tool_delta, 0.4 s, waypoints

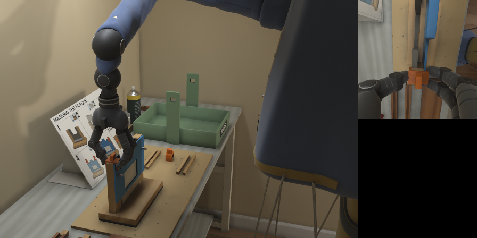R -201 616 1200, 0 100 -1, 95 -1 -30, 33, tips 0 -26 176, 15 29 177, -15 29 177. Camera 843, 0 37 93, 100 -1 0

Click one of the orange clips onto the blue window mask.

R499500497500500500485t500530488i500475493m500476493
